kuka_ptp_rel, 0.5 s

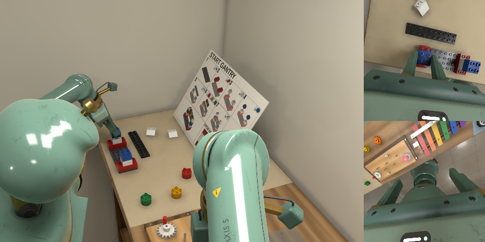R joints 137 27 -85 105 -99 126 -141, 403 -83 319, 0 0 -100, 0 -100 0, 110. L joints 126 142 -95 105 112 -92 6, 194 679 75, 44 13 -89, 28 -96 0, 30. Torso joints 216. Base. Camera 304 -441 821, 9 84 -54, 99 -10 1

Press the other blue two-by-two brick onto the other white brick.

R: PTP_REL {A1 0.04, A2 -0.47, A3 -0.18, A4 -0.56, A5 -0.07, A6 0.06, A7 -0.19}
L: PTP_REL {A1 2.82, A2 0.01, A3 -2.95, A4 -1.11, A5 -2.53, A6 0.78, A7 -1.09}
L: GRIP(20.9)
